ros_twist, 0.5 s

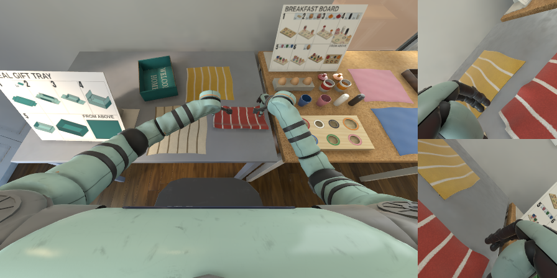R 534 -253 843, 10 -1 -100, 99 -6 10, 68, tips 12 -1 105, 17 81 107, 4 78 105. L 539 -25 843, 10 -1 -100, -99 6 -10, 65, tips 13 -1 104, 18 -78 105, 3 -78 105. Base. Head 0 60. Camera 96 -2 1403, 43 0 -90, 0 -100 0

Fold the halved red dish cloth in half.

right_twist: {linear: {x: -0.049, y: -0.018, z: 0.074}, angular: {x: 0.00, y: 0.10, z: 0.04}}
right_gripper: {position: 0.052}
right_thumb: {thumb_x: 0.002, thumb_y: 0.025, thumb_z: 0.000}
right_index: {index_x: 0.000, index_y: -0.008, index_z: 0.002}
right_middle: {middle_x: 0.000, middle_y: -0.010, middle_z: 0.000}
left_twist: {linear: {x: -0.017, y: 0.069, z: 0.067}, angular: {x: 0.02, y: 0.09, z: -0.43}}
left_gripper: {position: 0.058}
left_thumb: {thumb_x: 0.000, thumb_y: -0.002, thumb_z: 0.000}
left_index: {index_x: 0.000, index_y: 0.001, index_z: 0.000}
left_middle: {middle_x: 0.000, middle_y: 0.002, middle_z: 0.000}
cmd_vel: {linear: {x: 0.000, y: 0.000}, angular: {z: 0.000}}
head: {pan: 0.00, tilt: 0.00}
